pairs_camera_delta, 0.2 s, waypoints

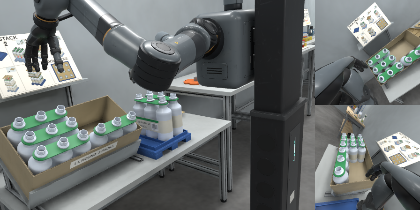R -75 -125 1427, -4 95 31, -97 4 -24, 69, tips 16 4 123, 27 89 125, 6 89 124, -16 90 121. L -324 -113 870, 9 96 28, 75 12 -65, 96, tips 17 13 122, 29 -106 123, 6 -107 125, -18 -107 121. Base. Camera 669, -9 -96 -28

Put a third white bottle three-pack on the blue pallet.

R: position x=-19 y=+5 z=-56 rotation rx=+1.7 ry=+12.6 rz=+8.1 grip=+1 thumb thumb_x=+0 thumb_y=-1 thumb_z=+0 index index_x=+0 index_y=+0 index_z=+0 middle middle_x=+0 middle_y=+0 middle_z=+0 ring ring_x=+0 ring_y=+0 ring_z=+0 | L: position x=-1 y=+0 z=+1 | base forward=+0 left=+0 turn_left=+0.0
